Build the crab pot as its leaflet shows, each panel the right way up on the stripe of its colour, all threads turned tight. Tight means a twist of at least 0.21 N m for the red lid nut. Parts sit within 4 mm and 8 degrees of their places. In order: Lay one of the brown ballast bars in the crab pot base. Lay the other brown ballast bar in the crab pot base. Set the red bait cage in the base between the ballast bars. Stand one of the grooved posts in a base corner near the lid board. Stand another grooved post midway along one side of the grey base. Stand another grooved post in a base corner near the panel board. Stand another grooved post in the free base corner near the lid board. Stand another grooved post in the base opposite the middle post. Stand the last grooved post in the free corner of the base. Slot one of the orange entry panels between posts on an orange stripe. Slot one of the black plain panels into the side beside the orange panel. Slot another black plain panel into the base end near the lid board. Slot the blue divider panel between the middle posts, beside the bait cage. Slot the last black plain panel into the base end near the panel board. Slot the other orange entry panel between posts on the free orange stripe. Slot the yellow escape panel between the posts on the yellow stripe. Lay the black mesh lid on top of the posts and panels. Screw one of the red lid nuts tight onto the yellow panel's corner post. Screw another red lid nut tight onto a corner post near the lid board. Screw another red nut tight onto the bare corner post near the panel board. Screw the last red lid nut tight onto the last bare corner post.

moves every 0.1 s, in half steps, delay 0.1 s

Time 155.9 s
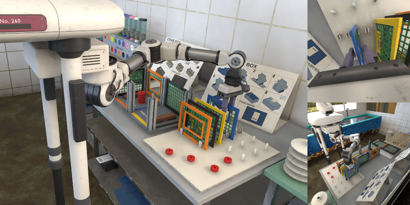C524 R587619510500600500417500445029e502565540

R500500500500500500500
hold
hold
hold
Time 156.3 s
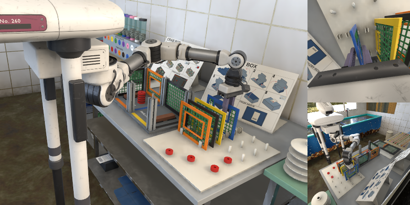C524 R587619510500600500417500445006e502565540

hold
hold
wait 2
R500480500
R500456500
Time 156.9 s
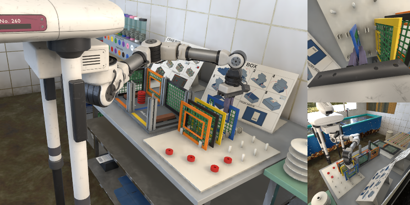C524 R587618510500600500417500445004e502564540

R500426500
R500406500
R498394500500498500500
R494392505500496500500
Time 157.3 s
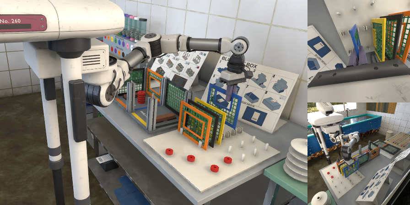C524 R586597510500600500417500444004e501555537

R485394512500492500500
R472398521500486500500
R455412533500476500500
R442428542500468502500
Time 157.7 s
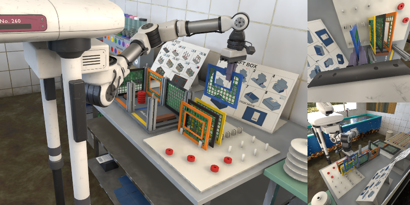C524 R579577515500600500425500433004e496545536

R435448549500464502500
R431466552500462500500
R429482554500460500500
R429492554500462500500
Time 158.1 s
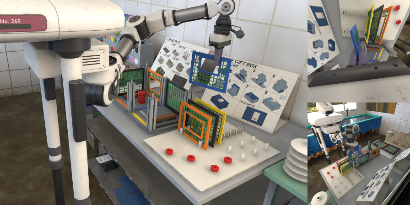C524 R567570525500600500444500417004e482540540

R431498552500462502500
R429500552500462502500
R429500552500462500500
R429500552500462500500
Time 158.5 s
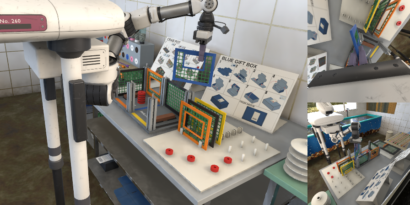C524 R552570536500600500469500405004e466539543

R431502552500460500500
R431502552500460502500
R431500552500462502500
R429500552500462500500
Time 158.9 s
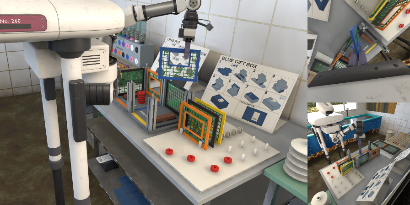C524 R537571547500600500497500400004e451539543

R429500552500462500500
R429500552500462500500
R431500552500462502500e448522502
R431502552500462502500e452528503
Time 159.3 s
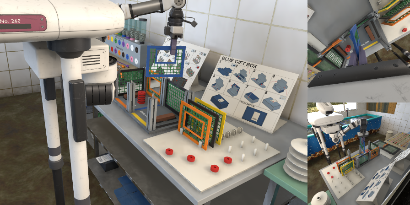C524 R523571558500600500525500403004e438540542

R433502551500464500500e453518497
R437500547500466500500e457516495
R451500535500474500500e470514497
R468502523500482502500e482508498
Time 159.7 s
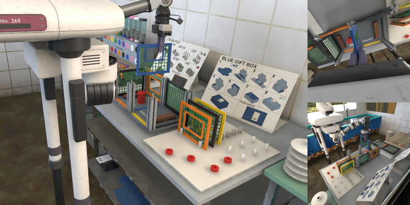C524 R509571568500600500549500413004e430545541

R485500512500490502500
R494500505
hold
R500500500
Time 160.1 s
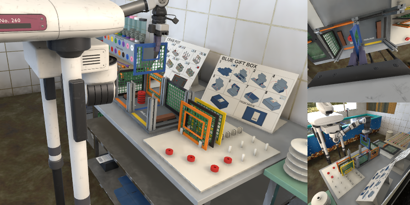C524 R508571570500600500551500414004e429545541

R500502498
R500512498
R500524498
R500534500
R500534500
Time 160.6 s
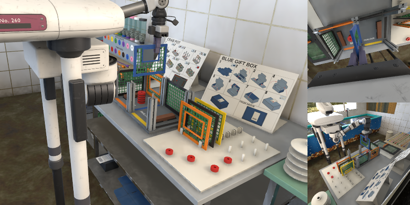C524 R508575569500600500551500414004e427547541

R500528498
R500520498
R500516500
R500514500
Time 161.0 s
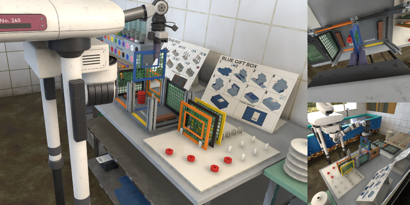C524 R508580569500600500551500414004e426549542

R500508500
hold
hold
R500516500
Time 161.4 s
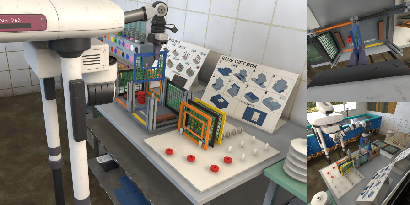C524 R508582569500600500551500414004e426550542

R500536500
R500554500
R500564500
R500582500
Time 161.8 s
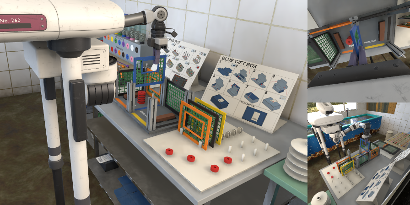C524 R508590569499600500551500414004e424554543

R500592500
R500594500
R500584500
R500560500
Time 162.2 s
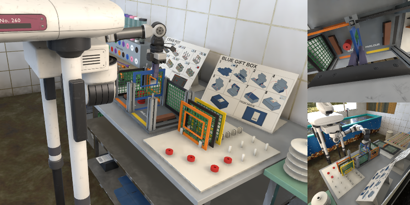C524 R508611569500600500551500414004e422563545

R500538500
R498522500
R498516500
R500508500
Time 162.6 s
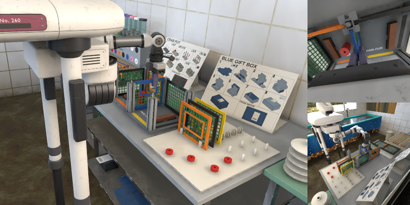C524 R508617569500600500551500414004e421566545

hold
hold
R500500500500500500521
hold
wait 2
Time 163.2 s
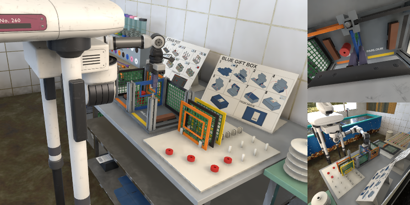C524 R508617569500600500551500414004e421566545

hold
hold
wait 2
R500490500
R500470500
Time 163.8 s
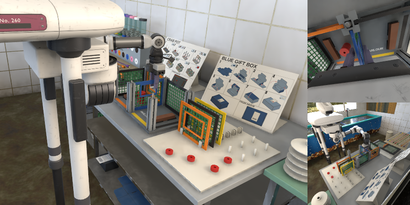C524 R508617569500600500551500414025e421566545

R505444493500504500500
R512420485500510500500
R523420469500518500500
R535436450500528500500
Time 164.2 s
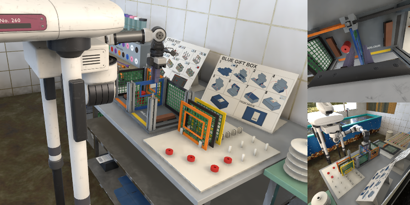C524 R510604567500600500547500412025e424559545

R544462439500536500503
R547486435500538500500
R549500432500538500500
R549506432500538500500
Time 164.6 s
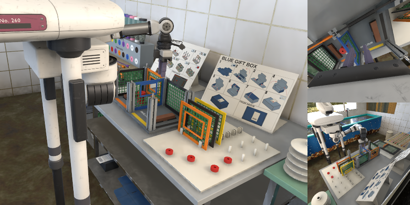C524 R518598554500600500523500403028e431557547

R549508432500540500500
R549510432498540500500
R549510432498538500500
R549508432500538500500
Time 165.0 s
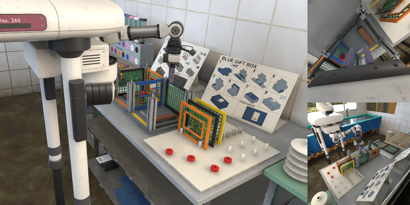C524 R529599540500600500495500400028e442557549

R549508432500540498500
R549508432500540498500
R549510432500538500500
R549510432500538500500
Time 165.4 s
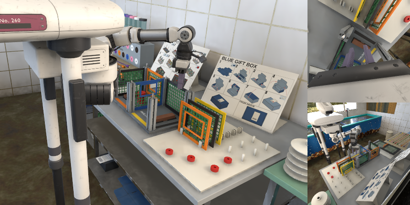C524 R539601525500600501467501406028e455557551

R549510434498538500500e572510500
R547508435498538500500e574514498
R547508433500538500500
R549510432500540500500
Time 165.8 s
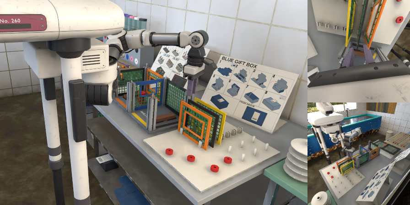C524 R550603509500600500439500421028e471559550

R547510435500538500500
R546508437500536498500
R538506446500532498500
R528504459500524500500
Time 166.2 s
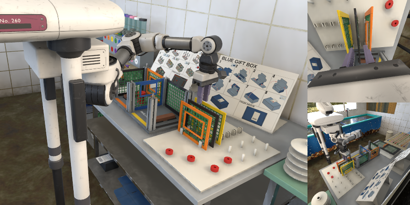C524 R559605497500600500422500438028e485560547

R518504476500514500500
hold
hold
hold
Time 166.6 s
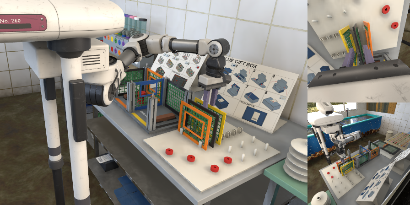C524 R562606493500600501417500445028e489560545

R500516500
R500534500498500500500
R500546500
R500548502
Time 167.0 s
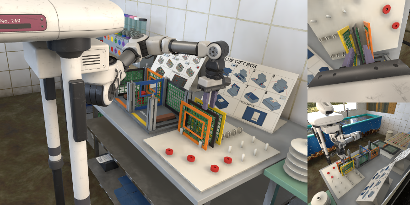C524 R562610493500600500417500445028e489563546

R500544500
R500538500
R500524500
hold
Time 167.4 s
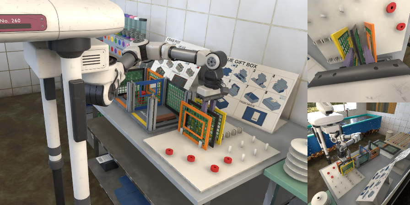C524 R562619493500600500417500445028e489567547

hold
R500498500500498500471
hold
R500500500500500500500
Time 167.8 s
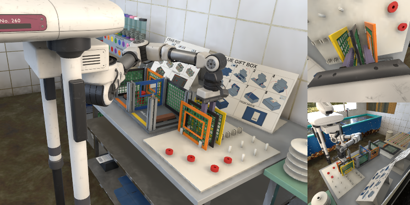C524 R562619493500600500417500444025e489567547

hold
hold
hold
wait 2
R500482500
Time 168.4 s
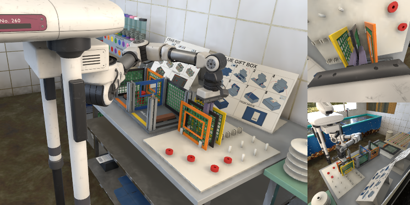C524 R562619493500600500417500444004e489567547

R500460500
R500434500
R500414500
R500402500
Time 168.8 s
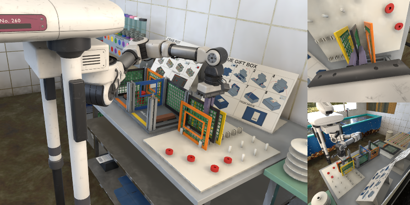C524 R562609493500600500417500444004e488561546

R498398502500498500500
R491400509500486500500
R482406520500472500500
R470420535500454500500
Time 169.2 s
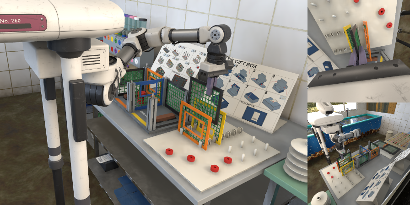C524 R560588495500600500421500439004e486550543

R459436549500438500500
R454456555500428502500
R452470555500426502500
R454482555500426500500
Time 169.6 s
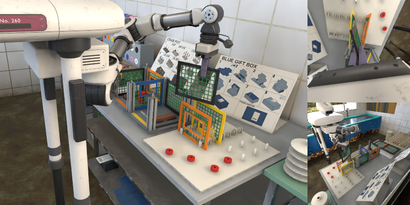C524 R552576505500600500456500410004e472542543

R454488555500428500500
R451490553500428502500
R451490553500428502500e440498500
R453490551500430500500e449514507
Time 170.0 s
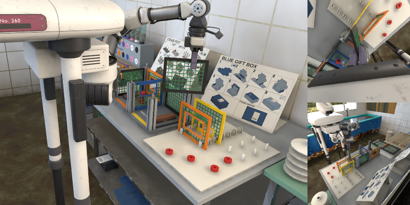C524 R542573516500600500508500400004e457539543

R459490549500436500500e452506501
R468492538500450502500
R478494524500466502500
R489498511502484500500
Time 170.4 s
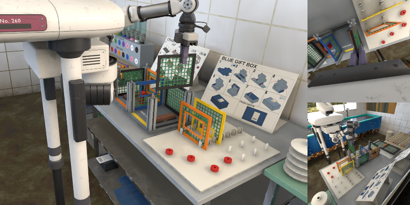C524 R534571526500600499550499413004e449539542

hold
R500500500500500500500
hold
R502502500
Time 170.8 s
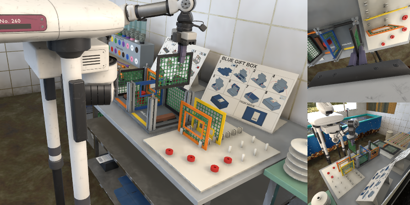C524 R533571526500600500552500414004e448538542

R502512500
R500524500
R500534500
R500536500
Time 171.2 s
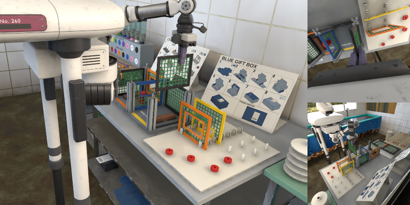C524 R534575526500600500552500414004e447540543

R500528500
R500520500
R500516500
R500512500
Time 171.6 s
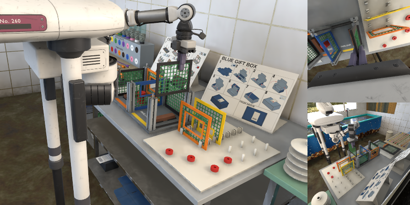C524 R534580526500600500552500414004e447542544

R500506500
R500502500
hold
hold
R500516500
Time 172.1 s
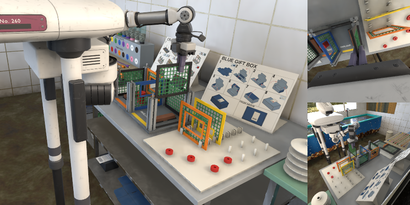C524 R534582526500600500552500414004e447543544

R500534500
R500552500
R500566500
R500582500
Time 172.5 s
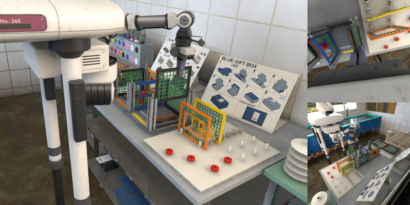C524 R534590526500600500551500414004e446547546

R500594500
R498594500
R498584498
R500560498
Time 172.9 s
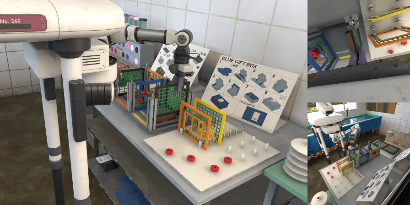C524 R533609526500600500552500414004e446555549

R500538500
R500522500
R500516500
R500508500
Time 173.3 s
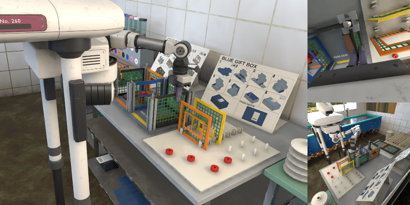C524 R533617526500600500552500414004e446557550

hold
hold
R500502500500500500522
hold
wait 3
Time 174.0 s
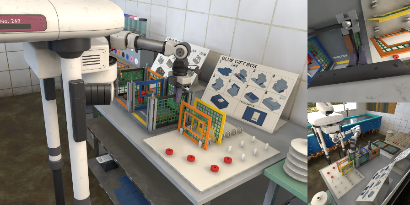C524 R533618526500600500552500414008e446557550

hold
hold
hold
R500490500
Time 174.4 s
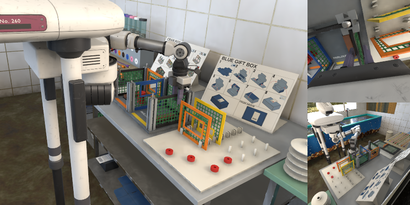C524 R533618526500600500552500414026e446557550

R500470500
R504446496500506500500
R509426487500516500500
R517426472500534500500
